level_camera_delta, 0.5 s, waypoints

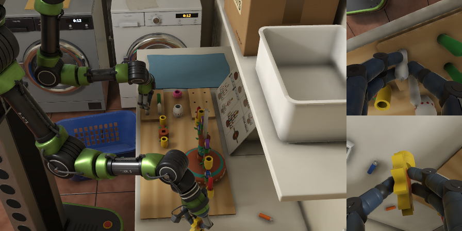R 72 1061 723, 11 99 11, -71 0 71, 11, tips 0 -15 146, 12 12 146, -12 14 146. L -119 1157 1393, -1 100 1, 39 -1 92, 5, tips 0 11 145, 12 -10 146, -12 -11 147. Base. Camera 1233, 0 66 75, 100 0 0

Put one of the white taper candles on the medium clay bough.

R500499500500500500489t500519492i500485494m500479490 L519450454498508496495t500492497i500508496m500508497 B500500500
